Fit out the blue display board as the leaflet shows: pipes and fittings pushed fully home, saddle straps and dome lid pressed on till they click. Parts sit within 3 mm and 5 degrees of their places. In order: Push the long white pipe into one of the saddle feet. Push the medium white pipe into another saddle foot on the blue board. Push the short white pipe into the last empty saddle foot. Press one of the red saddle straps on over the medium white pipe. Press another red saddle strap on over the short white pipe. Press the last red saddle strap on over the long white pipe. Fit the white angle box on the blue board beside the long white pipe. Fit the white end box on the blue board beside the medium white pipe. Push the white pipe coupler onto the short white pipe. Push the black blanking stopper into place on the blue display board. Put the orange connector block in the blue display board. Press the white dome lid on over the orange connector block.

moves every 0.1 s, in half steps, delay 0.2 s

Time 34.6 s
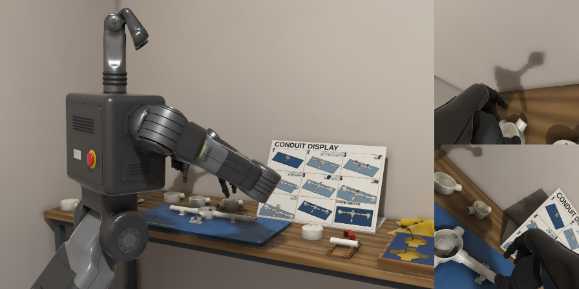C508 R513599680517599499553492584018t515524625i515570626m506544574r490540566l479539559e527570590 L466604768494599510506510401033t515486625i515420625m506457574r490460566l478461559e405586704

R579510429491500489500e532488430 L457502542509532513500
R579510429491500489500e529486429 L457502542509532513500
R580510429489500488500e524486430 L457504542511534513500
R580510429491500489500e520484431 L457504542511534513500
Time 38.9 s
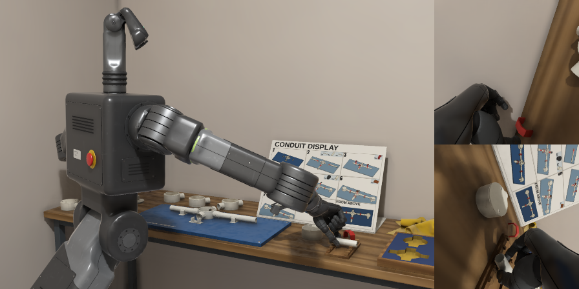C508 R587621617547584472550501586006t515532624i515562625m506544569r490540561l479539555e539561534 L431612806484585550419517445033t515486625i515420625m506457574r490460566l478461559e368562712

R501482498m500500497r500501497l500501498
R499472498
R493462502500498500500i501492498m500500497l500501499
R484458506500494500500r499501499l500501499
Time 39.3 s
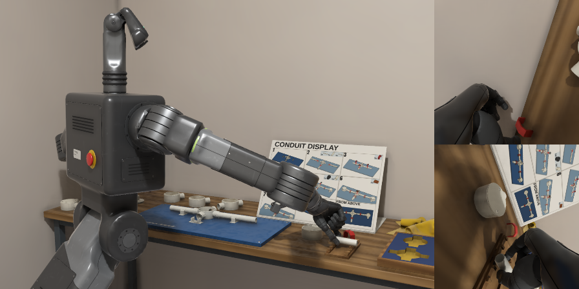C508 R587620617547584472551501586006t515532624i515562625m507544566r491540558l479539553e539560534 L431612806484585550419517445033t515486625i515420625m506457574r490460566l478461559e368562712

R465460513500486500500
R446464520500478500500
R427474529501472502500m500501499r500502499l500501499
R412484537501466502500e502494501
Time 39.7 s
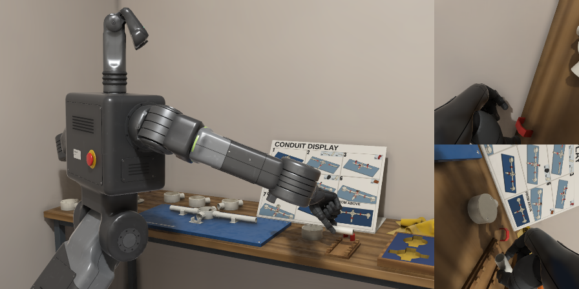C508 R583611619549584475546501589006t515532624i515562625m507544564r490541557l479541551e540557532 L431612806484585550419517445033t515486625i515420625m506457574r490460566l478461559e368562712

R407492540500464500500t501510497i501491497e503500505
R407496542500462500500t501509498e503504511
R405500541502462501500e502508515
R405498541502462501500i501492498
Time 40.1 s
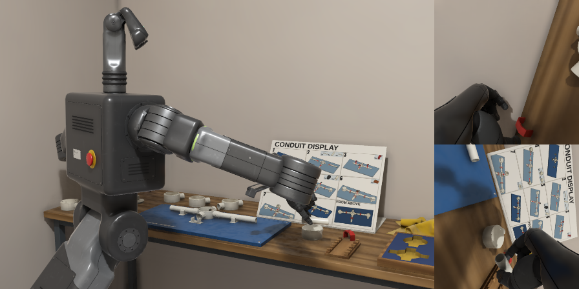C508 R565607628553584487523501597007t515532624i515562625m507545563r490543556l478542551e540556532 L431612806484585550419517445033t515486625i515420625m506457574r490460566l478461559e368562712

R408500538501464502500
R407498540501462502500
R405498541500462500500
R407498542502462501500
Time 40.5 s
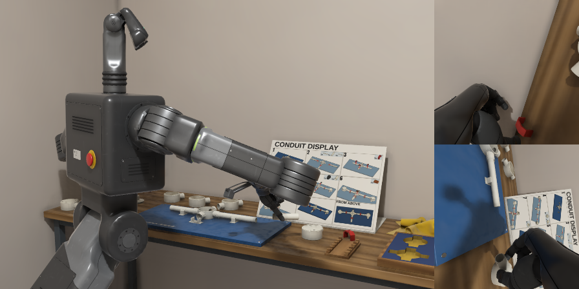C508 R542607639554584505491500600006t515532624i515562625m507545563r490543556l478542551e541559539 L431612806484585550419517445033t515486625i515420625m506457574r490460566l478461559e368562712

R409498541501464502500e503504547
R407498540501462502500e504502553
R407498540502462501500t501509497i501490497e501506556
R407500540502462501500t501508497i501491497
